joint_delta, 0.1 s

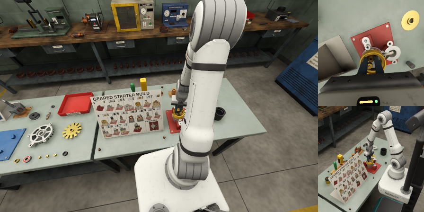R joints 19 25 134 1 21 2, 410 -117 122, 0 0 -100, -37 -93 0, 19. Torso joints 559. Base. Head -15 53. Camera -5 131 782, 58 -15 -80, -26 -97 0

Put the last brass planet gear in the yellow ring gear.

R500500500499500501481 B500500500 E500500
